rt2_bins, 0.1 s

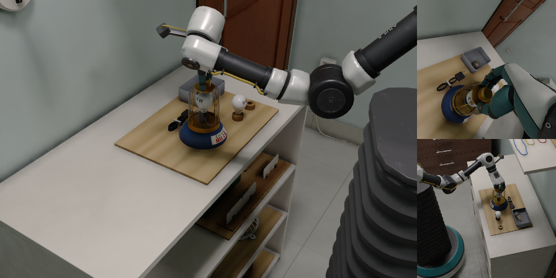R 530 -312 181, 0 0 -100, 4 -100 0, 37, tips 13 20 124, 24 72 125, 5 72 125, -10 41 58, -22 40 52. Base. Camera 326 796 803, 13 -80 -58, -98 -19 3

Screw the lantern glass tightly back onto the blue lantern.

0 127 128 128 128 128 170 154 128 128 128 128 128 128 128 128 128 128 128 128 129 126 129 128 128 128
